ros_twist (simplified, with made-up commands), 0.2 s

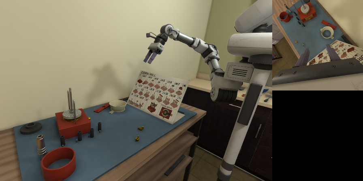R 662 168 1283, 21 45 -86, 90 -43 0, 57. Base. Camera 90 859 1362, 66 -69 -30, -71 -70 7

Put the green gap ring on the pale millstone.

twist: {linear: {x: 0.000, y: 0.000, z: 0.000}, angular: {x: 0.00, y: 0.00, z: 0.00}}
gripper: {position: 0.057}
cmd_vel: {linear: {x: 0.005, y: -0.160}, angular: {z: 0.01}}
